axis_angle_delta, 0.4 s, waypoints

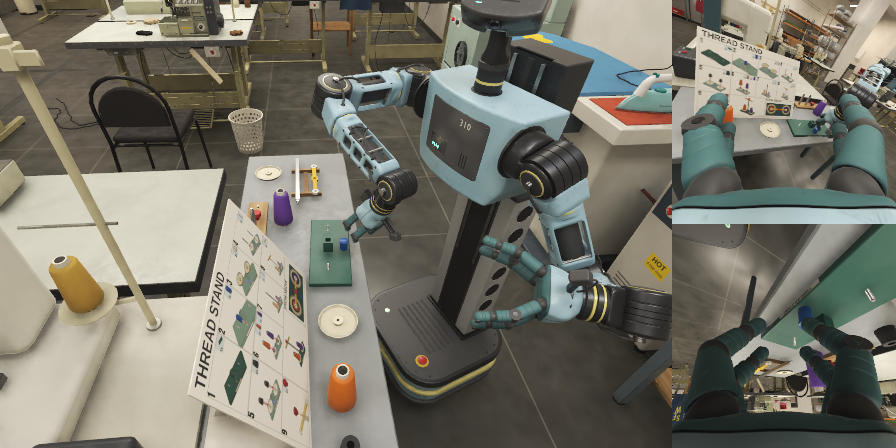R 348 -19 87, 12 -45 -88, 97 22 2, 36, tips 19 -26 131, 19 26 131, -19 26 131, -19 -26 131. L 331 367 278, 73 -68 -7, -62 -70 35, 112, tips 19 66 131, 19 -66 131, -19 -66 131, -19 66 131. Base. Camera 725 631 754, -32 -68 -66, -91 42 1

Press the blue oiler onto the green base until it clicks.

right position: 0.6 -0.8 2.1; rotation: 0.31 -0.04 -0.95 46.4; index: 0.0 0.0 0.0; middle: 0.0 0.0 0.0; ring: 0.0 0.0 0.0
left position: 0.0 0.0 0.0; rotation: 0.53 -0.85 -0.08 0.1
base: 0.0 0.0 0.0
